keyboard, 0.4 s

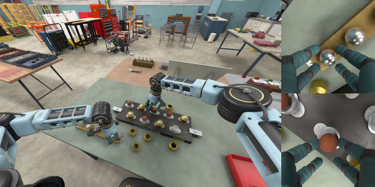R 90 504 395, 0 100 0, -91 0 -42, 27, tips 18 -21 131, 19 22 132, -19 17 130, -19 -17 130. L -154 531 217, 0 100 0, -48 0 88, 25, tips 19 19 132, 19 -21 131, -19 -22 131, -19 21 131. Base. Camera 1420, 0 69 72, 100 0 0

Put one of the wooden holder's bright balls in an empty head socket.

R> r1 x17 thumb 0 16 -7 index 0 -19 -11 middle 0 -17 -9 ring 0 18 -9 L> d1 f3 w1 x17 thumb 0 -7 0 index 0 6 0 middle 0 6 0 ring 0 -6 0
